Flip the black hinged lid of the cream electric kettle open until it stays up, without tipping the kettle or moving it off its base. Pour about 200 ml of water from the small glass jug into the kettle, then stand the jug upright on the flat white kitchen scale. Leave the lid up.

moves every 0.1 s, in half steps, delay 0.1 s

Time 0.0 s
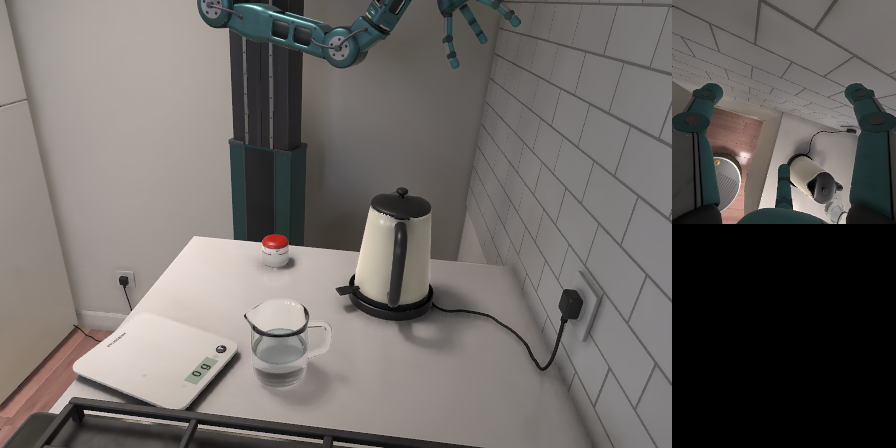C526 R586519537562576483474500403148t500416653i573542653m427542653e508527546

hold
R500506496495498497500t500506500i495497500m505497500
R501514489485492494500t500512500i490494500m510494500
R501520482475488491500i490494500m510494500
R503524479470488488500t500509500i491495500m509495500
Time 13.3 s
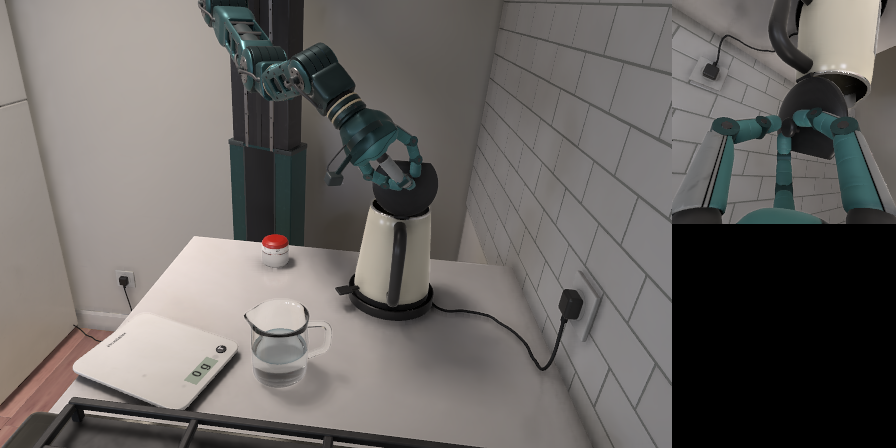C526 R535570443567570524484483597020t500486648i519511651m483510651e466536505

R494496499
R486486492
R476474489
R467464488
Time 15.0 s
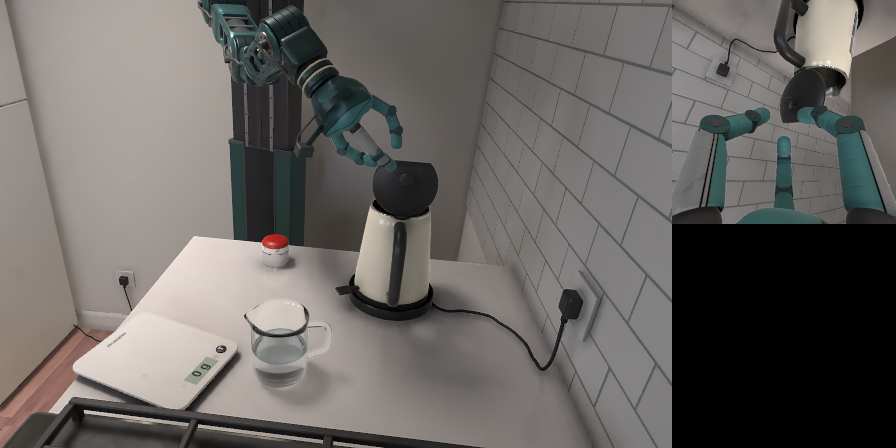C526 R523558438566571523485482597047t500468652i527516652m473516653e460532501

R455514474477508519500t500482500i516509500m484509500
R448516470476510523500t500482500i517510500m483510500
R446516469474510522500t500482500i517510500m483510500
R444516468474510522500t500482500i517510500m483510500
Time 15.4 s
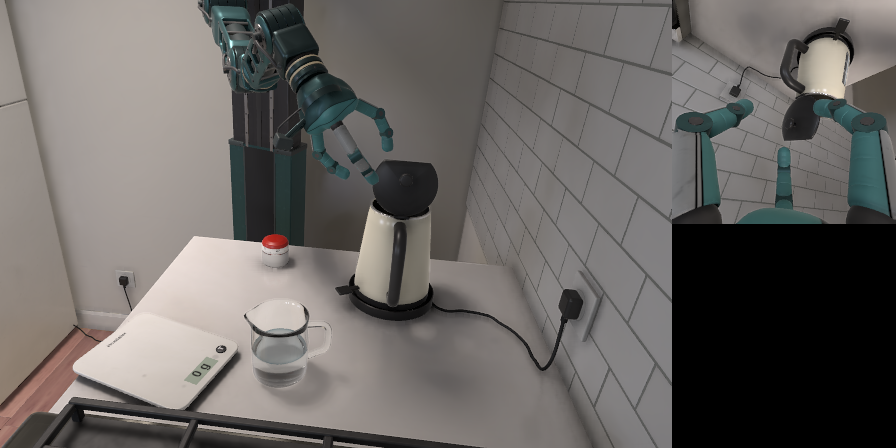C526 R513562431556583506493498600091t500445653i546527653m454527653e458540503

R445516467473512524500t500482500i516509500m484509500
R447518468473512524500t500482500i516509500m484509500
R447518468475510525500t500485500i514508500m486508499
R447518468475510525500
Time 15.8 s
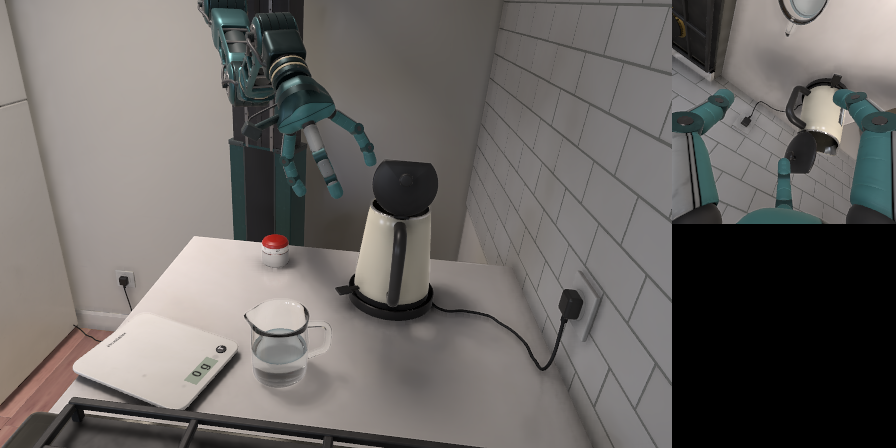C526 R502565424543589486500515599132t500425653i564537653m436537653e457545506

R447518468473512524500
R447520468473512524500t500498500
R449518469474510522500t500499500
R452516471477510521500
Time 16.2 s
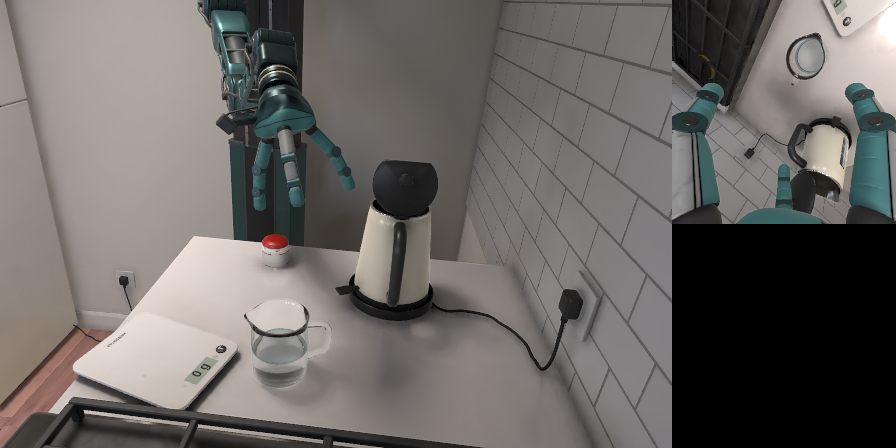C526 R488570415522590463503537593148t500415653i573542653m427542652e456553510

R462514478481508517500
R479508488488504509500
R490502494494502506500
hold
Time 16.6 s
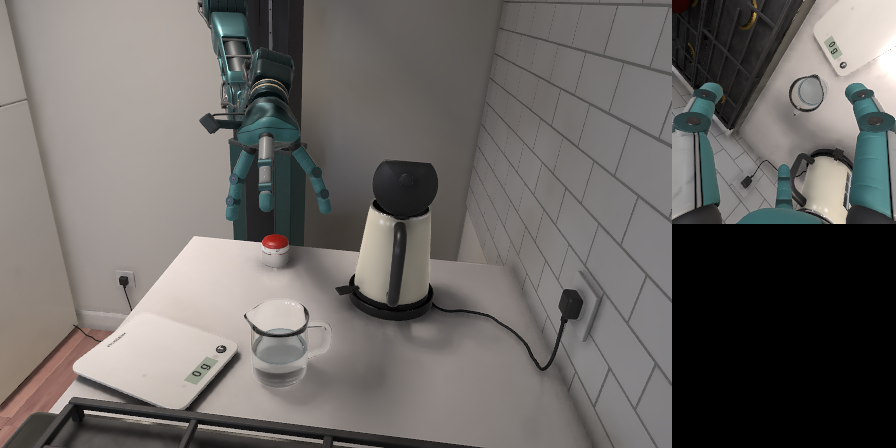C526 R481572411511587452503548588148t500415653i573542653m427542652e455556511

R500500500500500500500
hold
hold
R500504500
R500514500e500514500
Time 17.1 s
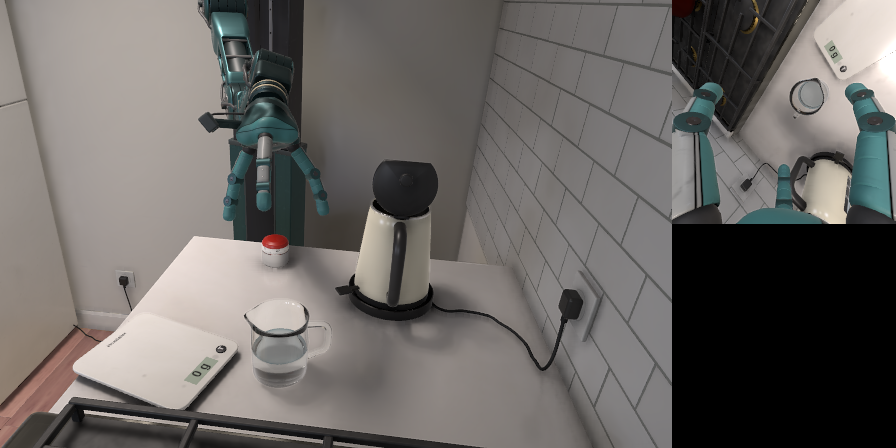C526 R481572411510587451503549587148t500415653i573542653m427542652e455557512

R500528500e500528500
R500540500e500538500
R500548500e499544502
R500552500e499546502
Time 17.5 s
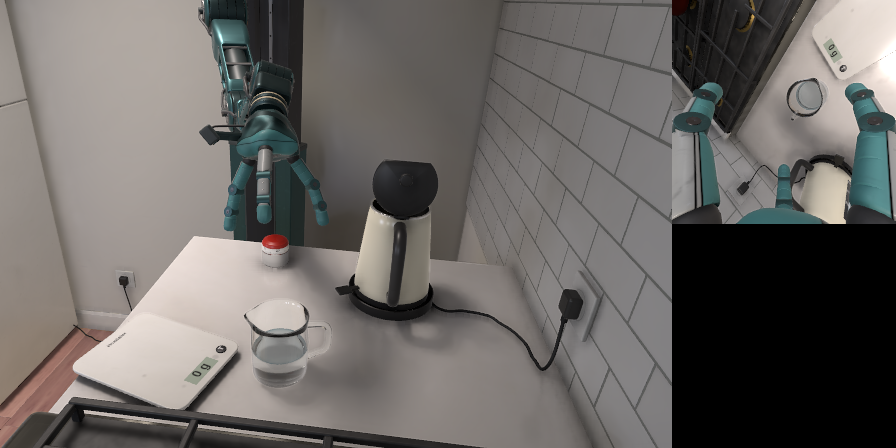C526 R481579411510587451503549587148t500415653i573542653m427542652e455564512

R500544500e500544500
R500540500e500542500
R500540500e500542500
R500542500e500542500
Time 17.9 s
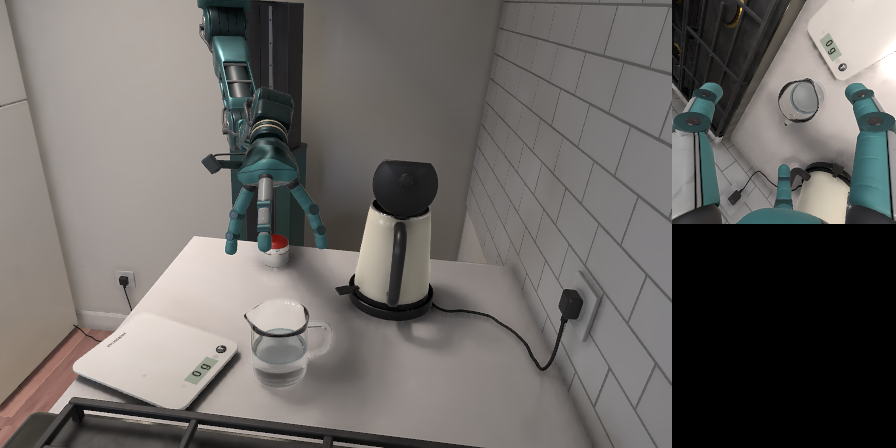C526 R481589411510587451503549587148t500415653i573542653m427542652e455574512

R500542500e500542500
R500540500e500542500
R499540502e500542500
R499538502e500540500
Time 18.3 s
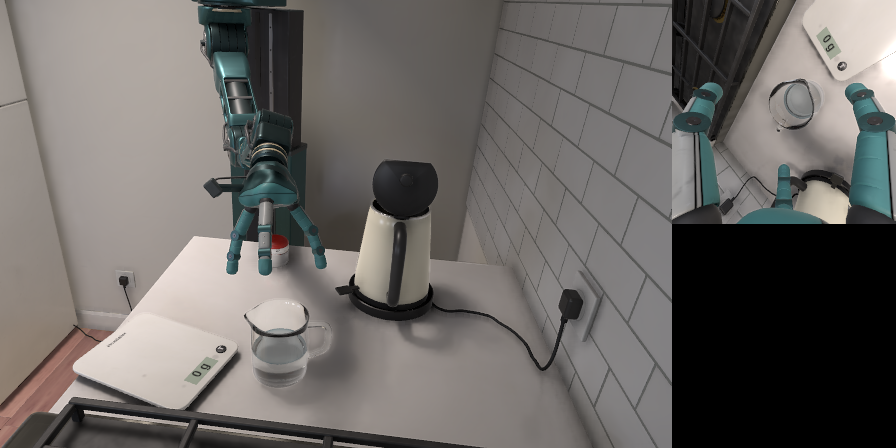C526 R481599411510587451503549587148t500415653i573542653m427542652e455583512

R500532500e501536498
R500518500e502526497
R500504500
hold
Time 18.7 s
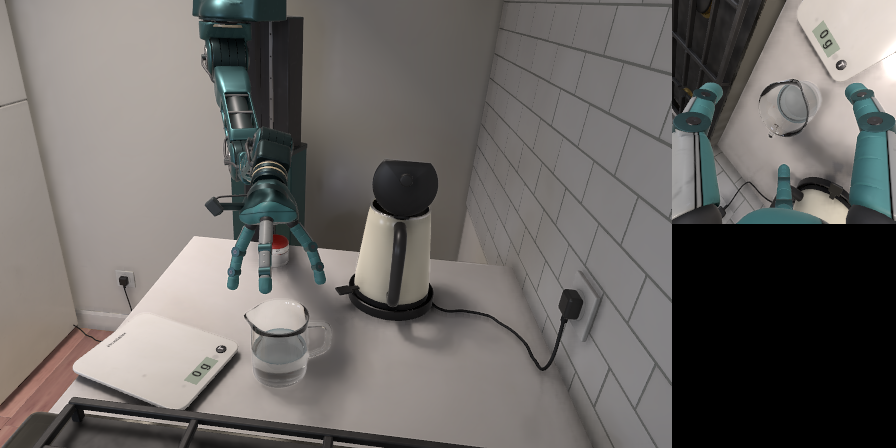C526 R481604411510587451503549587148t500415653i573542653m427542652e455589512

hold
hold
hold
R501510498
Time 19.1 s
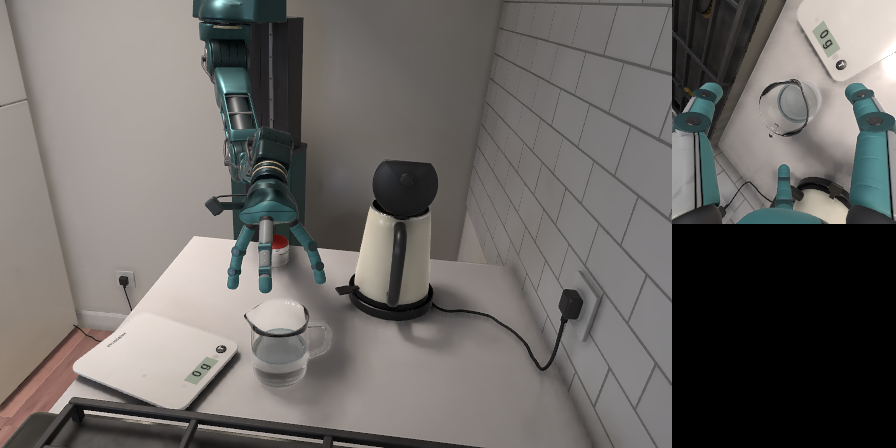C526 R481604411510587451503549587148t500415653i573542653m427542652e455589511

R503520495500498500500
R508540491500494500500
R509556484500492500500
R509562480500494500500
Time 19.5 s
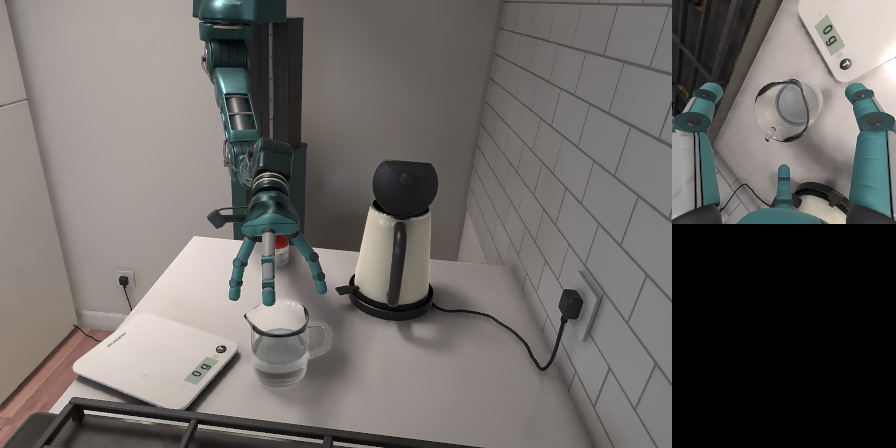C526 R482612409512587452500549587148t500415653i573542653m427542652e455589512

R509556480
R507548483
R504540484
R503530486
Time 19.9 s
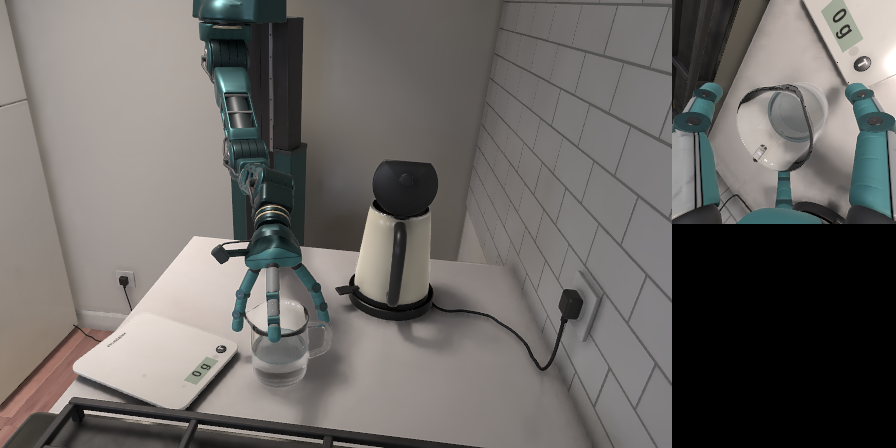C526 R484623404512587452499549587148t500415653i573542653m427542652e455587510

R500522491
R500512496
R501506498
R501504498
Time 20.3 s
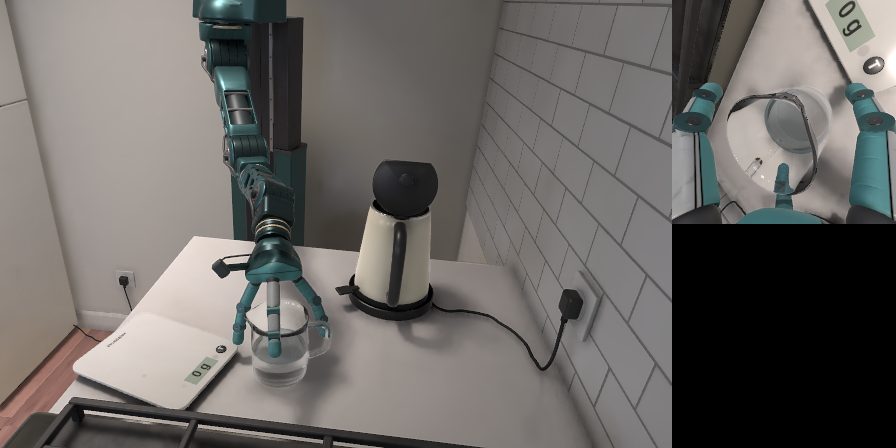C526 R484627403512587452499549587148t500415653i573542653m427542652e455585509

hold
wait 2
Rt500506500i495497500m505497500
Rt500512500i490494500m510494500
Rm511494500
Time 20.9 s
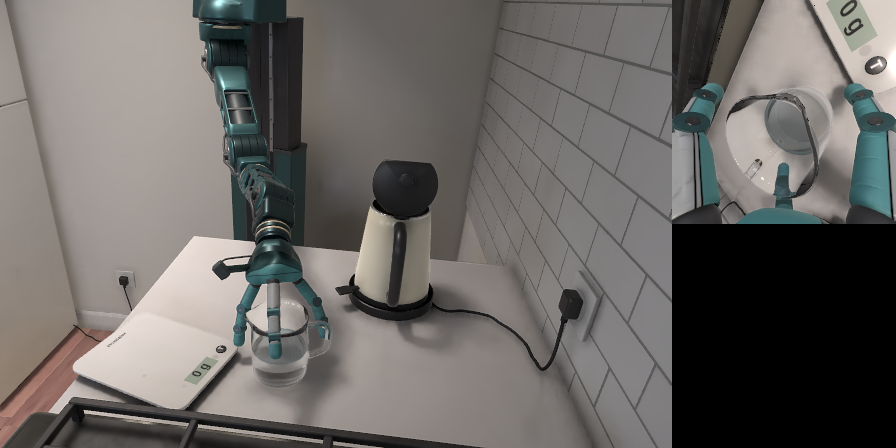C526 R484627403512587452499549587141t500421653i568539653m432539653e455584509

Rt500509499i491495499m510494500
Rt500506500i491495500m510494500
Rt500506500i491495500m510494500
Rt500506500i490494500m510494500
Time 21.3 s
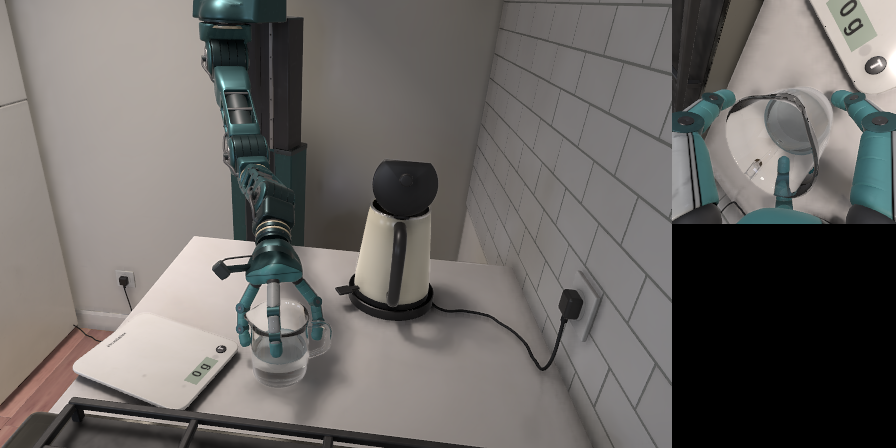C526 R484627403512587452499549587118t500431653i558534653m443533653e455584509

Rt500507500i491495500m510494500
Rt500507500i490495500m510494500
Rt500508500i501500500m510494500
Rt500501500i494497500m506497500
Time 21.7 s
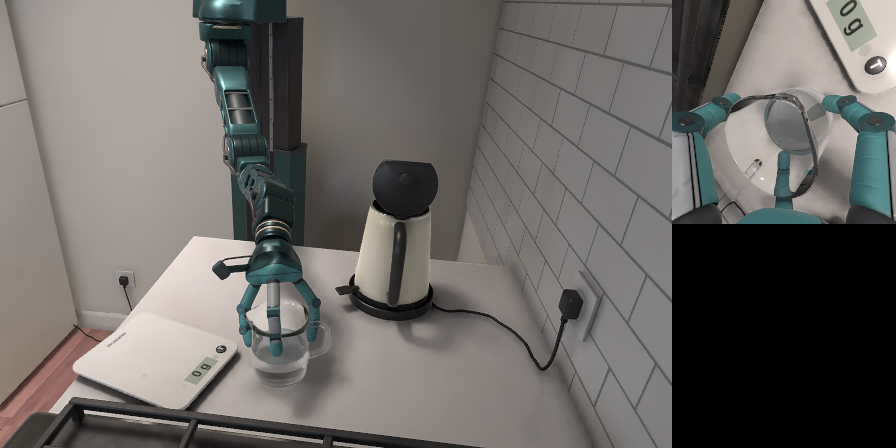C526 R484627403512587452499549587101t500437653i551529653m452528653e455584509

Rt500511500i481489498m518490497
Rt500521499i468481494m530483493
Rt500526499i466480493m533481492
Rt500523499
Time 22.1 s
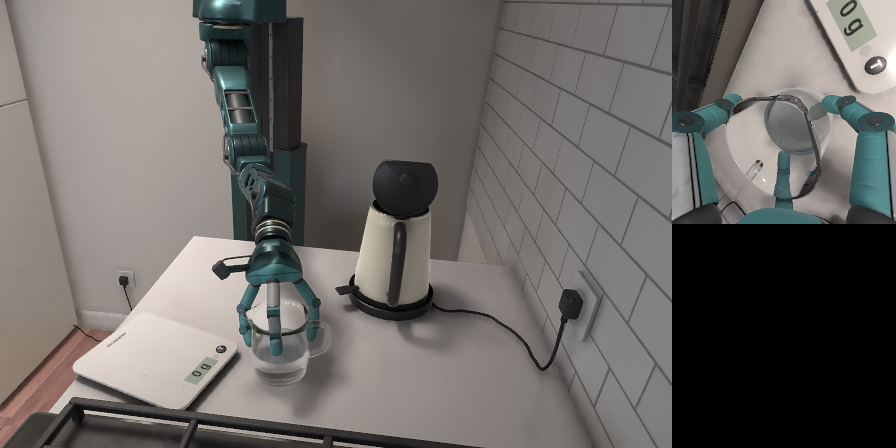C526 R484627403512587452499549587097t500441652i549529653m453527652e455584508

Ri466480492m534481491
Rt500520499m534481491
Rm534481491
hold
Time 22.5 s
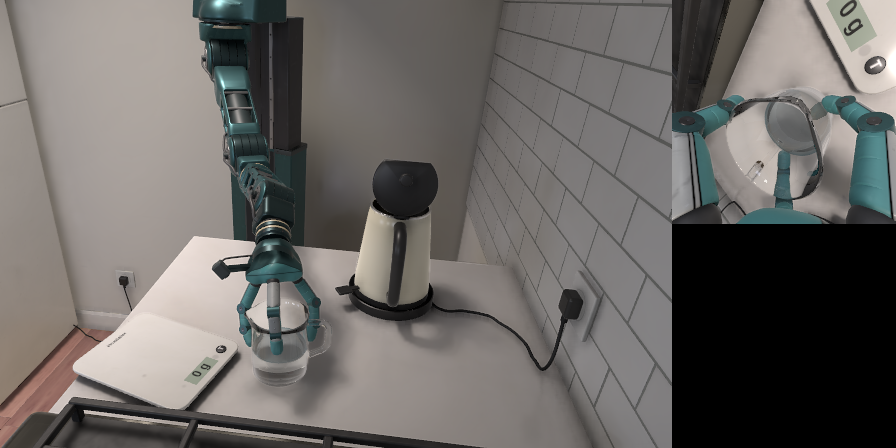C526 R484626403512587452499548587096t500442652i549529653m453527652e455584508

R499500502
R499496502i465481492m534482491
R500484500i465481492m534482491
R501466498i465481492m535482491
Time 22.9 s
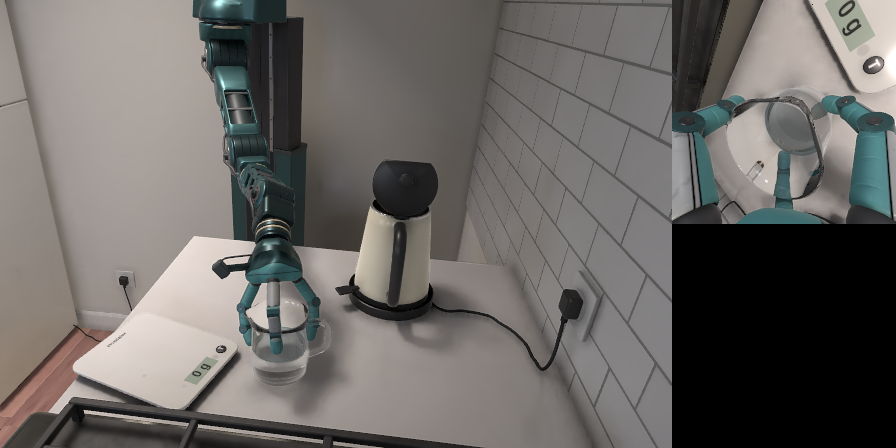C526 R484626403512587453499548588096t500442652i549528653m453527652e455584509

R501452498t500518500i465482492m535482491
R500450500t500507501i465482492m535483491
R500460504i464483492m535484491
R499474502t500504500i464484492m535484491
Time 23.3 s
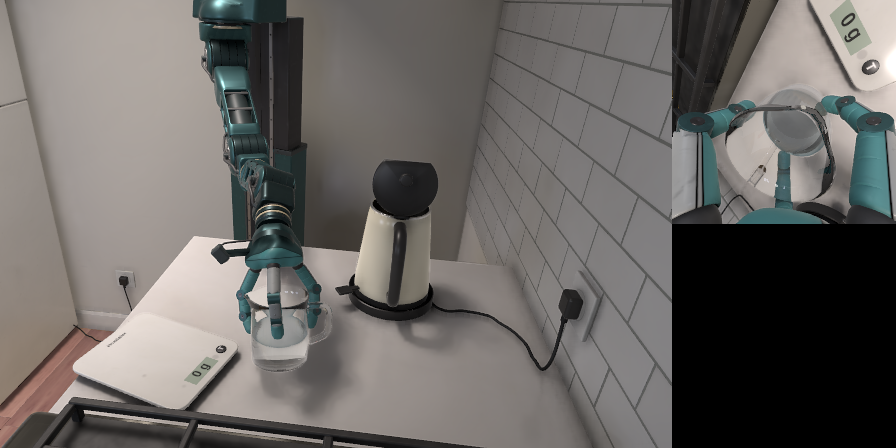C526 R484618403512587452499549587088t500453653i549528653m453527652e455584508

Ri464484492m536485491
Ri463485492m536486491
Ri463486492m537487491
Ri462487491m537487490
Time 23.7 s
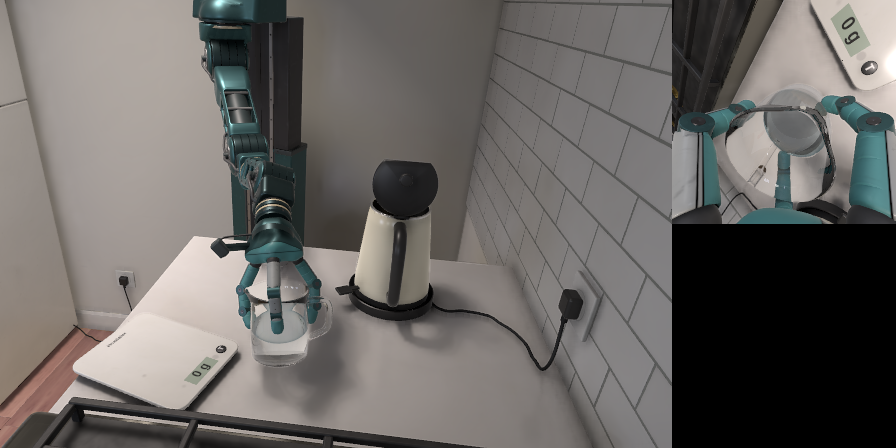C526 R484617403512587452499549587088t500454653i549528653m453527652e455584508

Ri462487491m538488490
Rt500503500i462488492m538489491
Ri463489492m537490491
Rt500502500i462489492m537490491
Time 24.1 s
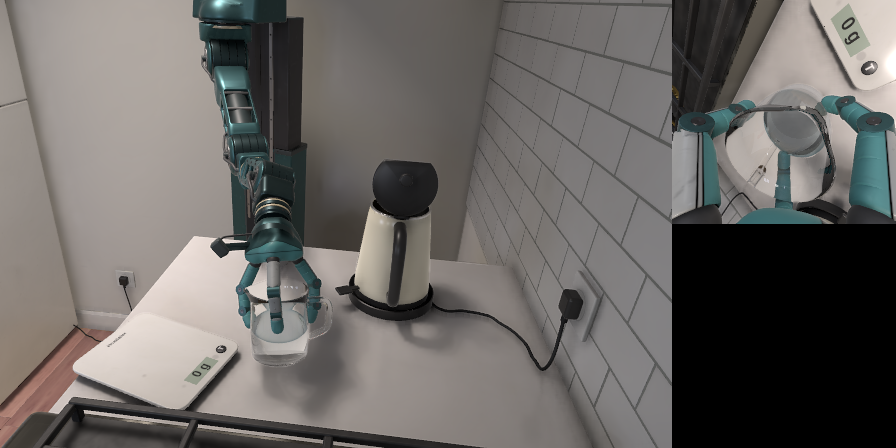C526 R484617403512587452499549587088t500453653i549528653m453527652e455584508

Ri461489492m538490491
R500494504t500502500i461489492m538490491
Rt500501500i461490492m538491491
Ri461490492m538491491
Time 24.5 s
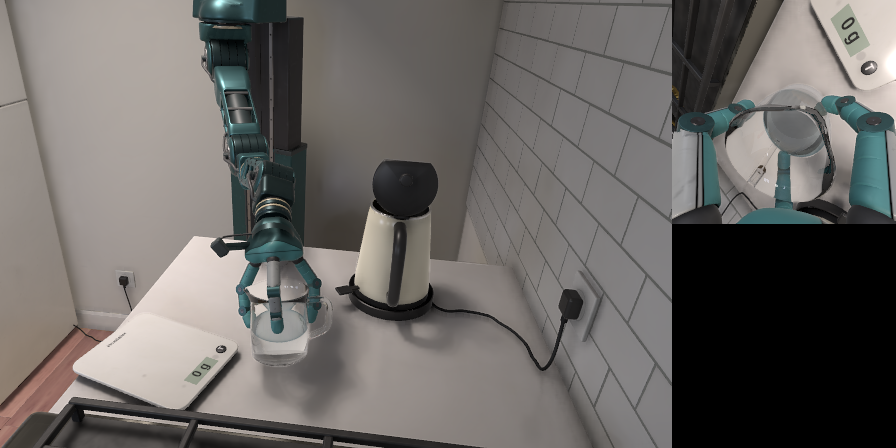C526 R484617403512587452499549587088t500453653i549528653m453527652e455584508

R499494502t500501500i461491492m538491491
Rt500501500i461491492m539492491
Rt500501500i460491491m539492490
Rt500499500i460492491m539492490
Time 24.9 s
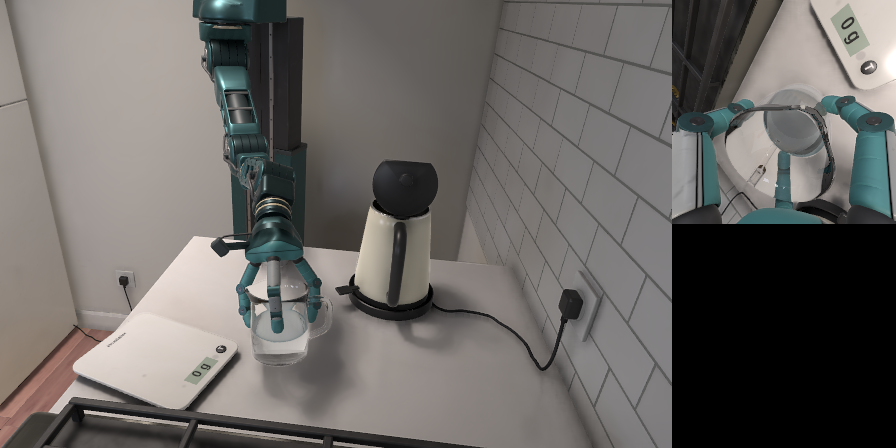C526 R484617403512587452499549587089t500452653i549528653m453527652e455584508

R499492506i460492492m539493491
R498490512499498497500i461493492m539493491
R496486523500498496500t500501500i461492492m538492491
R493478540503496495500i461492492m538492491
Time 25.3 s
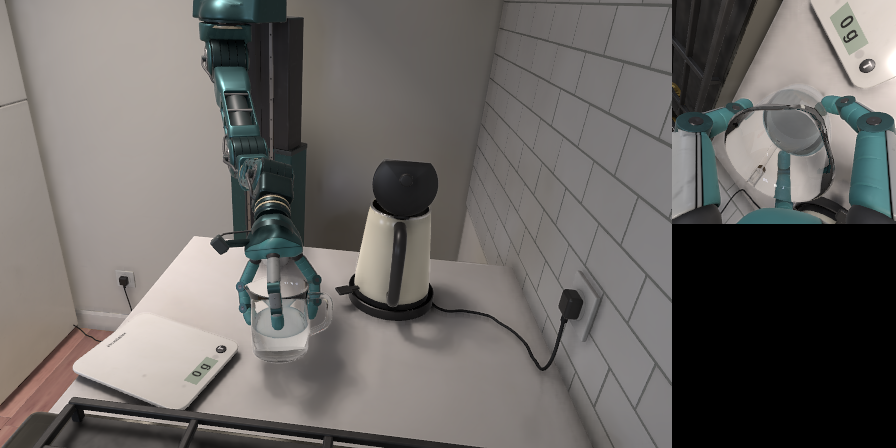C526 R484616405514587452499549587090t500450653i549528652m454527652e454587510

R494468554502496492500i461492492m538492491
R494460568503494490500i461492492m538492491
R492454578504494489500i461492492m538492491
R496448585504494489500i461492492m538492491
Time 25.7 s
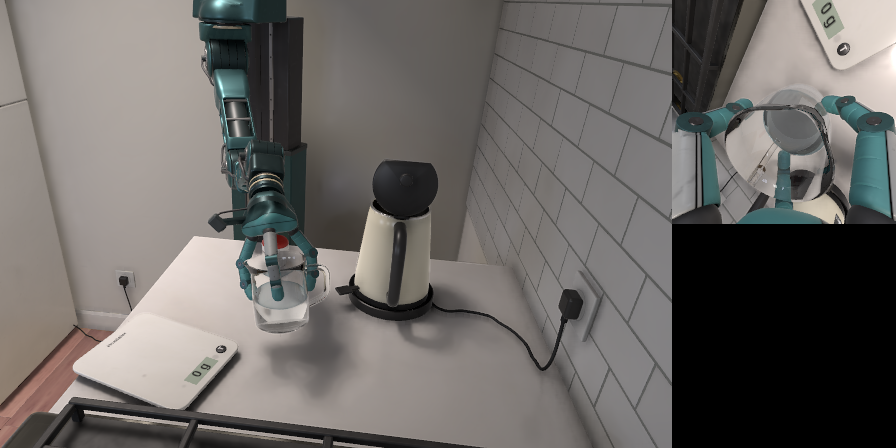C526 R483608419522586454499547588090t500450653i549528652m454527652e451597517

R500446590505492487500i461492492m538492491
R506442591507492488500i461492492m538492491
R511440589507492488500i461492492m538492491
R521438588506490485500i461492492m538492491
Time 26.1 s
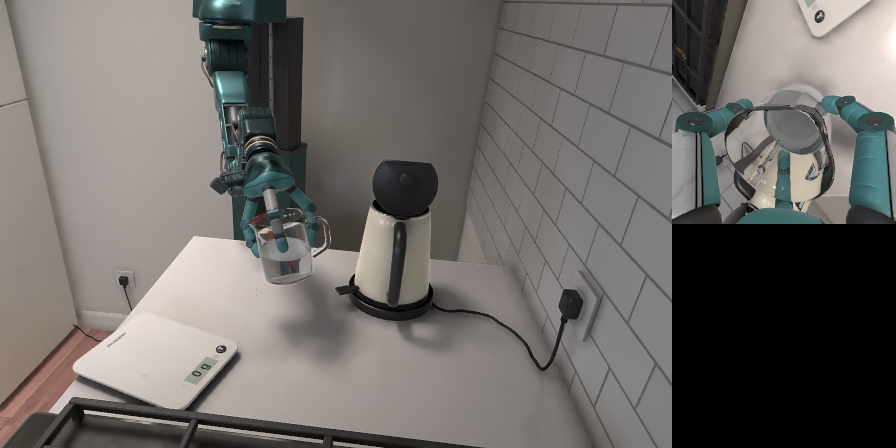C526 R484596438532585459498544590090t500450653i549528652m454527652e450602522

R529438583508490486500i461492492m538492491
R536436578508492486500i461492492m538492491
R545436574508492486500i461492492m538492491
R556438568508490486500i461492492m538492491
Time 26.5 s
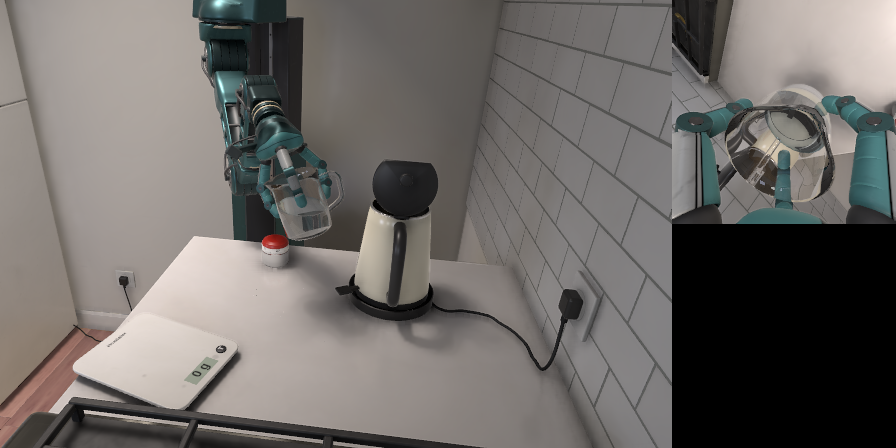C526 R490585454542583464497541591090t500450653i549528652m454527652e453601521

R564438562508490486500i461492492m538492491
R570442556508492486500i461492492m538492491
R575444550508492486500i461492492m538492491
R583450545508490486500i461492492m538492491
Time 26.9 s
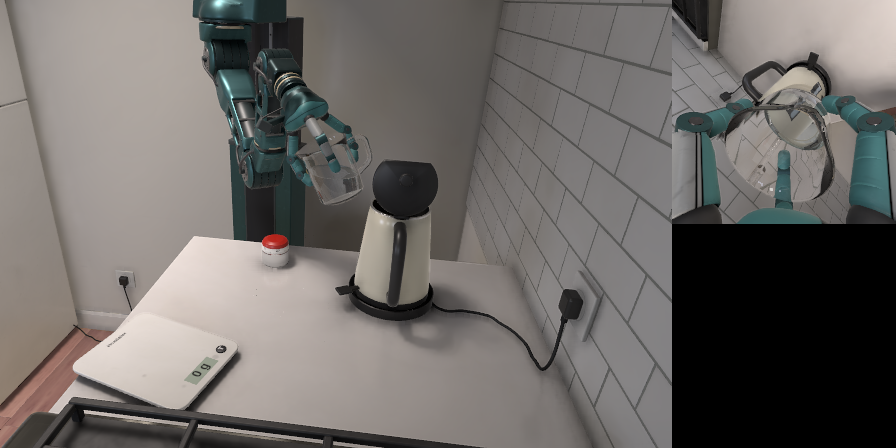C526 R505572467553580471495537593090t500450653i549528652m454527652e462595520

R587458538508490486500i461492492m538492491
R591466531508490486500i461492492m538492491
R594476525508488486500i461492492m539492491
R595492519509488484500i461492492m538492491
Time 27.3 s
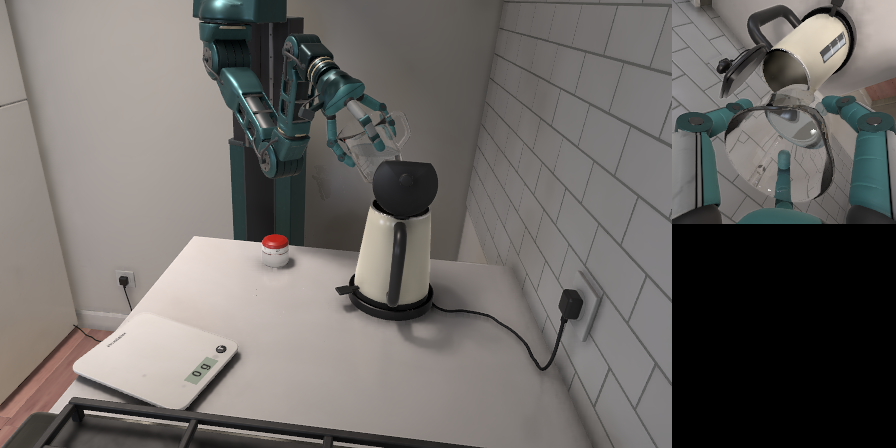C526 R528564475563575482490531595090t500450653i549528652m454527652e475587521

R596508513510488483500i461492492m538492491
R591528506510486483500i461492492m539492491
R582542501510486483500i461492492m539492491
R566548496509488484500i461492492m538492491
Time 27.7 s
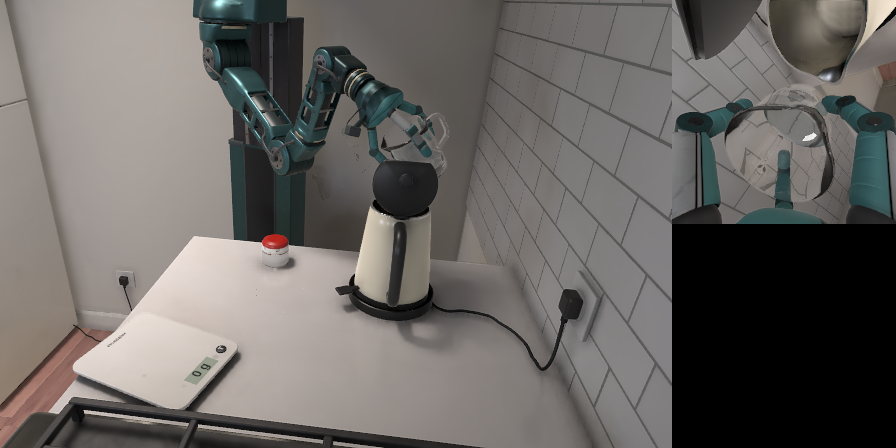C526 R549569477573568495484525595090t500450653i549528652m454527652e479589525

R551544495508490486500i460492492m538492491
R532534495506494490500i460492492m539492491
R517518498i460492492m539492491
R504506500500498496500i460492492m539492491
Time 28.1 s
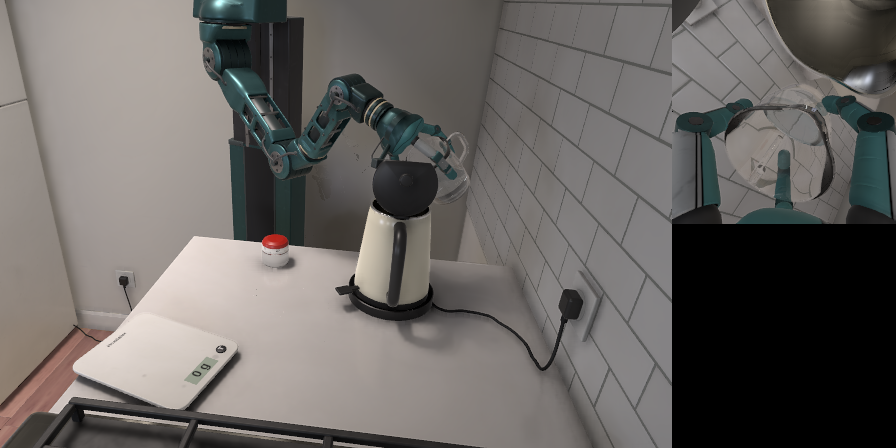C526 R557577477577564501480522596090t500450653i549528652m454527652e478591527

R499500502i460492492m539492491
R496498500i460492492m539492491
Ri460492492m539492491
Ri460492492m539492491
